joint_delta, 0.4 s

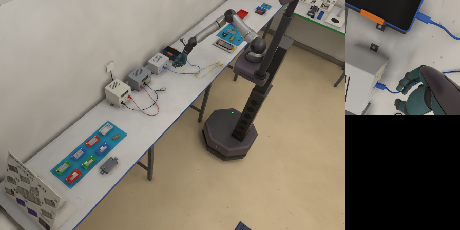R joints 24 84 58 86 115 -26 -29, 609 252 90, 28 90 -33, -5 -33 -94, 15, tips 15 32 124, 23 62 125, 6 62 125, -10 40 66, -21 39 59. Torso joints 836. Base. Camera -261 1720 1612, 30 -53 -79, -82 -57 8

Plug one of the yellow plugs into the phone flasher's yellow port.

R384338381547440439708501t499500500i500501500m500500500r500500500l500500500 B500500500
